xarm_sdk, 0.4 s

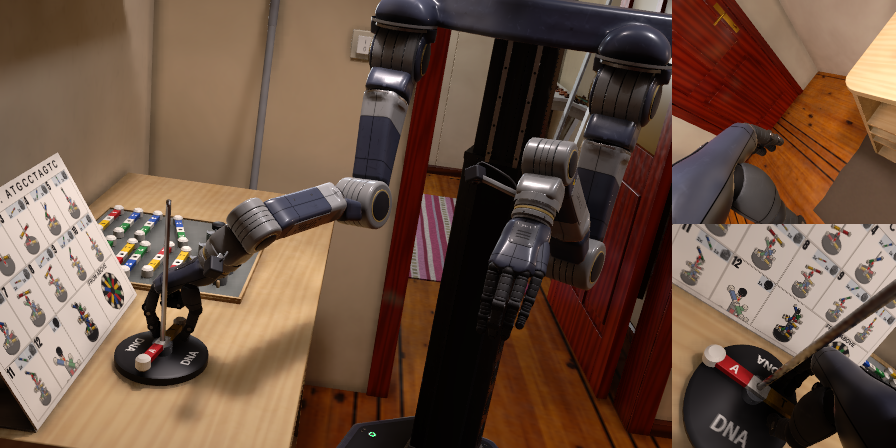R 564 -371 790, 3 -2 -100, 24 -97 3, 28, tips 15 25 124, 24 69 126, 6 68 125, -10 41 65, -22 39 59. L 472 126 951, 0 0 -100, -100 0 0, 96, tips 15 12 123, 21 -106 124, 4 -106 125, -13 -107 122, -28 -104 102. Base. Camera 1460 254 1417, -87 -35 -35, -41 90 12
right.set_servo_cartesian([564.4, -370.5, 789.9, 178.5, -1.3, 14.2])
right.set_gripper_position(248)
right.move_thumb(15.3, 25.4, 124.0)
right.move_index(23.8, 68.5, 125.8)
right.move_middle(6.1, 68.4, 125.1)
right.move_ring(-10.3, 41.2, 64.8)
right.move_little(-21.6, 39.3, 58.8)
left.set_servo_cartesian([471.9, 125.9, 950.9, 179.9, 0.0, -90.0])
left.set_gripper_position(850)
left.move_thumb(15.0, 12.0, 123.1)
left.move_index(21.1, -105.7, 124.2)
left.move_middle(4.0, -106.2, 125.3)
left.move_ring(-12.6, -106.9, 121.5)
left.move_little(-28.2, -104.4, 102.2)
base.move(0.0, 0.0, 0.0)

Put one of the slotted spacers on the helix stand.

right.set_servo_cartesian([536.7, -380.7, 821.0, 178.3, -1.5, 12.7])
right.set_gripper_position(245)
right.move_thumb(15.4, 25.6, 124.0)
right.move_index(23.9, 68.6, 125.8)
right.move_middle(6.1, 67.8, 125.0)
right.move_ring(-10.3, 40.7, 65.3)
right.move_little(-21.3, 39.4, 58.9)
